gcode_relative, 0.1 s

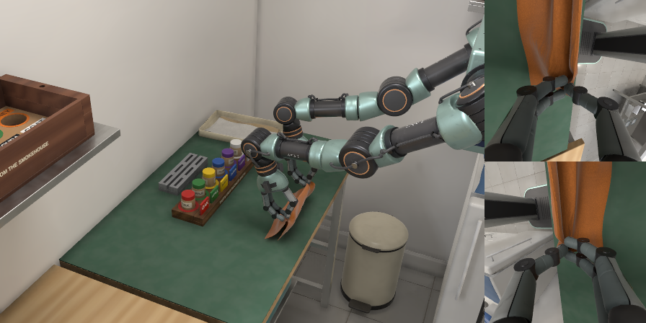R 524 -92 88, -37 7 -93, 93 -1 -37, 0, tips 0 -4 142, 12 7 145, -12 5 144. L 523 100 88, -38 -4 -92, -93 -1 38, 0, tips 0 7 142, 12 -4 145, -12 -6 144. Base. Camera 98 1353 1106, 34 -77 -54, -91 -42 2

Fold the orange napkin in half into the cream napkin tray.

T1 G91 G1 X3.9 Y0.1 Z7.1 A0.0 B-0.2 C-0.2 S0.0
T2 G91 G1 X4.0 Y0.2 Z7.8 A-0.3 B-0.7 C0.1 S0.0
